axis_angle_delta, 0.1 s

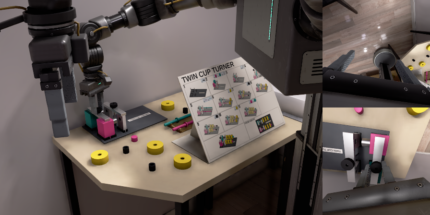R 579 -405 105, 0 0 -100, 63 78 0, 29. L 560 333 439, 0 0 -100, 0 -100 0, 110. Camera 466 846 668, -9 -90 -42, -99 12 -4

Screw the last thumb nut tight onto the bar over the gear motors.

right position: 0.0 0.0 0.0; rotation: 0.00 0.00 1.00 15.0; gripper: 3.9
left position: 0.0 0.0 0.0
